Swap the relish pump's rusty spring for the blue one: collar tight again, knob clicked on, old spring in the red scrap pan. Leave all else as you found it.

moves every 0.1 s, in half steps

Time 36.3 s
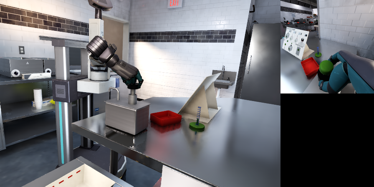C512 R492531452525582552590500456047t515516622i524578623m506579623r492528564l483531556e449499458

R495396506500574500500
R496388508500582500500
R500392513500584500500
R502406519500584500500
R504448535498586501500
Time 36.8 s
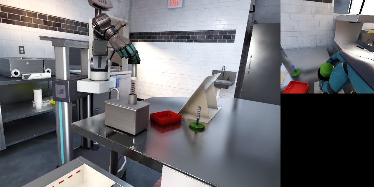C512 R492506454552582524540501408047t515516622i524578623m506579623r492528564l483531556e446475489

R509498554498586501500
R515542572498586501500t504537487i497482497
R515570582498586501500
R516582586498586501500
R517586588500586503500
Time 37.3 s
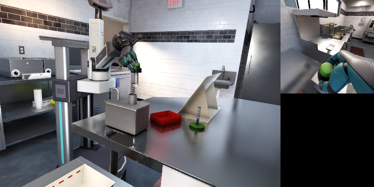C512 R494517471553582478461501408047t515516622i523578623m506579623r492528564l483531556e464487529

R517586585501584502500
R518588579500582503500
R517596568500570503500
R514602555500558503500
R509602538502540503500
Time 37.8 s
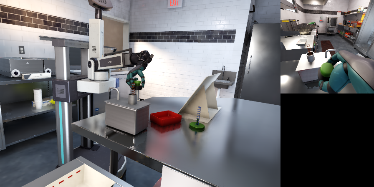C512 R497545491525581447409500458047t515516622i523578623m506579623r492528564l483531556e489508548

R507596522504524502500
R504574512503512500500
R501550504
R501524502
hold
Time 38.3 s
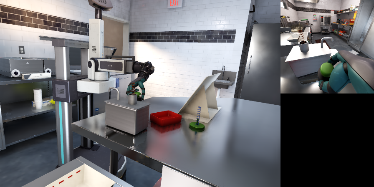C512 R498560493520582446406500465047t515516622i523578623m506579623r492528564l483531556e493522549

R503500500501500502500
hold
R502504499
R502520499
R503536500
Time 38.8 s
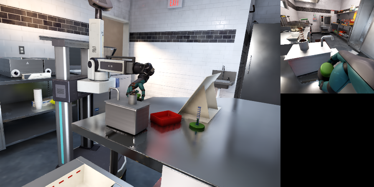C512 R498562493520582446406500465047t515516622i523578623m506579623r492528564l483531556e494523549

R501538502
R500536500
R502534499
R503538500
R501550502
